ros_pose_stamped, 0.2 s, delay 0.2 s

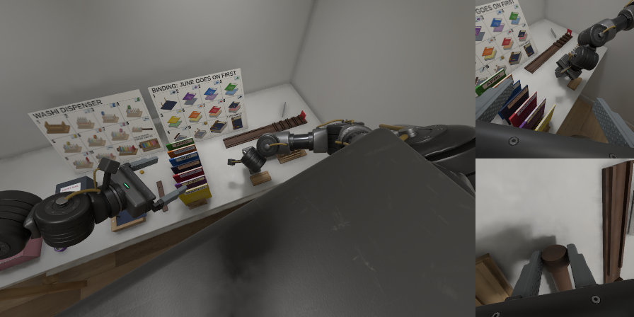R 447 -296 838, 41 -24 -88, 88 -15 45, 34. L 378 27 1159, 29 -80 -53, -95 -30 -6, 110. Base. Camera 108 -33 1607, 43 -25 -87, -50 -87 0
right_pose: {position: {x: 0.4472, y: -0.2963, z: 0.8380}, orientation: {x: 0.752, y: 0.611, z: 0.085, w: 0.231}}
right_gripper: {position: 0.0344}
left_pose: {position: {x: 0.3784, y: 0.0266, z: 1.1588}, orientation: {x: 0.695, y: -0.530, z: 0.408, w: 0.265}}
left_gripper: {position: 0.1100}
base: {forward: 0.0000, left: 0.0000, turn_left: 0.000}

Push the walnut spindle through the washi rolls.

right_pose: {position: {x: 0.4408, y: -0.3372, z: 0.8389}, orientation: {x: 0.749, y: 0.614, z: 0.088, w: 0.234}}
right_gripper: {position: 0.0000}
left_pose: {position: {x: 0.3781, y: 0.0261, z: 1.1589}, orientation: {x: 0.695, y: -0.530, z: 0.408, w: 0.265}}
base: {forward: 0.0000, left: -0.0001, turn_left: 0.000}
